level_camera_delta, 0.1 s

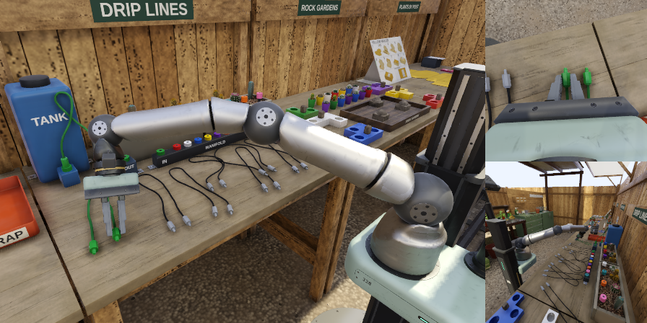R -274 462 519, 14 82 -55, -88 -15 -45, 16. Camera 495, 1 48 88, 100 -2 0

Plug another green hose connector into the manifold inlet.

R512472509510496508484
